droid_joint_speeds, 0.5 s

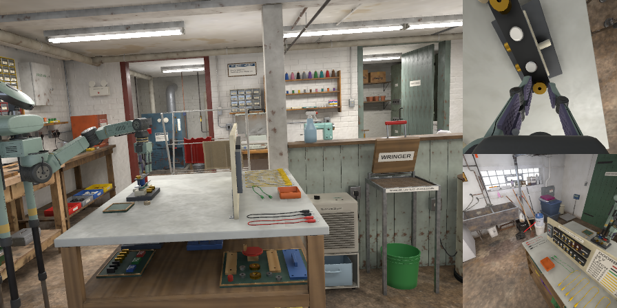R joints -55 114 85 84 66 97 -95, 761 89 998, 0 0 -100, -89 46 0, 30. Torso joints 616. Base. Camera 1144 -1888 1316, 5 99 -13, 100 -6 -6

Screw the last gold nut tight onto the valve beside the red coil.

[-0.01, 0.07, 0.08, 0.00, -0.08, -0.07, -2.10, 0.75, 0.001, 0.000, 0.000, 0.000]
